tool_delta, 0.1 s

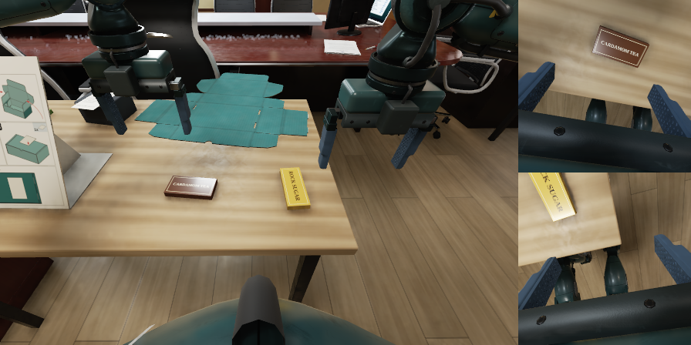R 163 233 272, 0 100 0, 100 0 0, 110. L -192 222 351, 0 100 0, 100 0 0, 110. Base. Head 0 44. Camera 397, 0 69 72, 100 0 0

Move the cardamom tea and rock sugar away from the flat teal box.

R500500500 L500500500 B508499500 E501500
